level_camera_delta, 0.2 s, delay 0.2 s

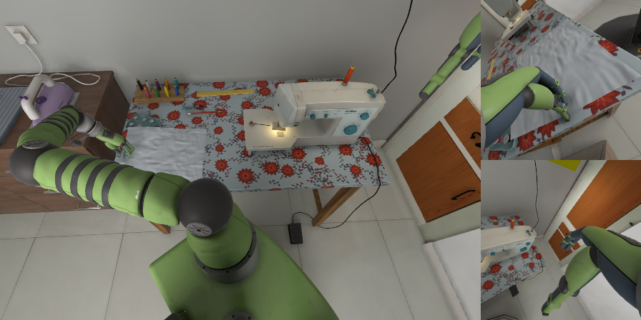R 368 262 339, 0 100 0, 79 0 62, 118, tips 15 -28 141, 23 110 144, 6 110 144. L -532 846 552, -11 99 0, -99 -11 -1, 14, tips 15 -26 147, 23 -54 143, 6 -55 143. Camera 860, 0 85 53, 100 0 0

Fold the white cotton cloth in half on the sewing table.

R500500500 L505504500500500500486t500494499i500505501m500506500
